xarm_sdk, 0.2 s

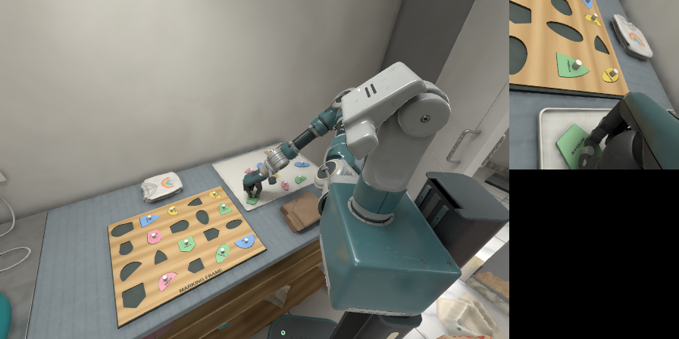R 313 -436 27, 0 -2 -100, 100 -1 0, 4, tips 15 29 125, 17 52 126, 7 44 70, -10 41 62, -21 39 56. Base. Camera 246 315 735, 6 -80 -60, -100 -9 2
arm.set_servo_cartesian([313.1, -435.9, 27.2, -179.7, 1.2, 89.3])
arm.set_gripper_position(33)
arm.move_thumb(15.1, 28.9, 124.9)
arm.move_index(16.8, 51.7, 125.6)
arm.move_middle(6.6, 43.7, 70.2)
arm.move_ring(-9.9, 40.5, 62.1)
arm.move_little(-21.4, 39.5, 56.2)
base.move(0.0, 0.0, 0.0)

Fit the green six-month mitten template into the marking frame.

arm.set_servo_cartesian([313.4, -436.0, 28.0, -179.7, 1.2, 89.3])
arm.set_gripper_position(0)
arm.move_thumb(16.2, 38.4, 122.7)
arm.move_index(17.4, 48.7, 123.9)
arm.move_middle(6.6, 43.6, 68.9)
arm.move_ring(-10.0, 41.3, 60.8)
arm.move_little(-21.2, 40.5, 54.9)
